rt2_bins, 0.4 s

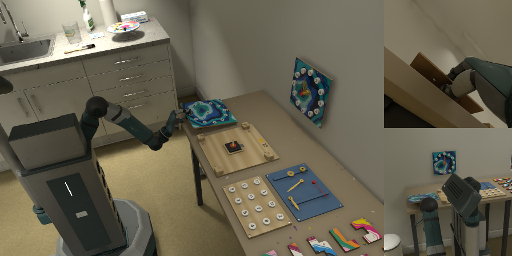R 78 -612 37, 0 -100 5, -1 5 100, 0, tips 15 39 122, 21 52 125, 4 53 125. Base. Camera -1100 -341 872, 77 -18 -61, -29 -95 -9

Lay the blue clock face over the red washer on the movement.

0 127 128 140 99 128 128 255 128 127 129 128 128 127 128 127 127 128 128 128
